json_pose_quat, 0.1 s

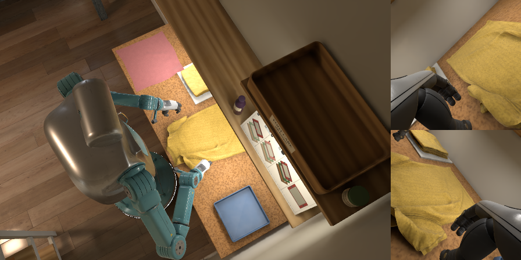R 304 -264 87, -3 -1 -100, 98 19 -3, 40, tips 15 19 125, 21 74 126, 4 75 126. L 363 76 71, -1 -3 -100, -97 23 0, 40, tips 15 -19 124, 21 -74 125, 4 -74 125. Base. Camera 108 -497 1698, 17 25 -95, 81 -59 -1
{"right": {"position": [0.304, -0.264, 0.087], "rotation": [0.007, -0.637, -0.770, 0.012], "gripper": 0.040, "thumb": [0.015, 0.019, 0.125], "index": [0.021, 0.074, 0.126], "middle": [0.004, 0.075, 0.126]}, "left": {"position": [0.363, 0.076, 0.071], "rotation": [0.013, 0.618, -0.786, 0.011], "gripper": 0.040, "thumb": [0.015, -0.019, 0.124], "index": [0.021, -0.074, 0.125], "middle": [0.004, -0.074, 0.125]}, "base": [0.000, 0.000, 0.000]}

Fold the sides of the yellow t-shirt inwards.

{"right": {"position": [0.295, -0.259, 0.063], "rotation": [0.000, -0.667, -0.745, 0.005], "thumb": [0.015, 0.020, 0.124]}, "left": {"position": [0.363, 0.074, 0.048], "rotation": [0.016, 0.643, -0.766, 0.014], "gripper": 0.041, "index": [0.021, -0.075, 0.125]}}
